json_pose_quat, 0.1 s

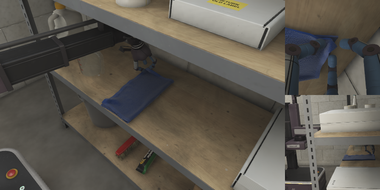R 891 -132 568, 39 2 -92, 92 -9 39, 30, tips 0 -23 147, 20 12 147, -19 11 146. Camera 223 -709 1176, 55 50 -67, 67 -74 1
{"arm": {"position": [0.891, -0.132, 0.568], "rotation": [0.129, 0.722, 0.663, 0.153], "gripper": 0.030, "thumb": [0.000, -0.023, 0.147], "index": [0.020, 0.012, 0.147], "middle": [-0.019, 0.011, 0.146]}}

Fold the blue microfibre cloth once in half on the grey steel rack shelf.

{"arm": {"position": [0.887, -0.126, 0.588], "rotation": [0.213, 0.707, 0.648, 0.188], "gripper": 0.029, "index": [0.020, 0.012, 0.146], "middle": [-0.020, 0.011, 0.146]}}
